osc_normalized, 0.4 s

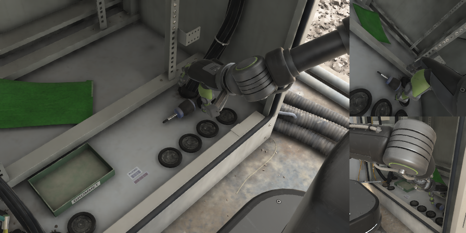R 495 -251 189, 24 -6 -97, 96 -12 24, 72, tips 16 3 114, 25 89 113, 7 94 115, -12 46 64, -26 44 58. Camera 88 234 807, 46 -48 -74, -69 -72 4

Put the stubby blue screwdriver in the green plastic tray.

[0.048, 0.022, -0.155, 0.004, -0.023, -0.010, -0.22, 0.001, 0.042, 0.001, -0.001, -0.017, 0.004, -0.001, -0.035, 0.000, 0.000, 0.000, 0.000, 0.000, 0.000, 0.000]
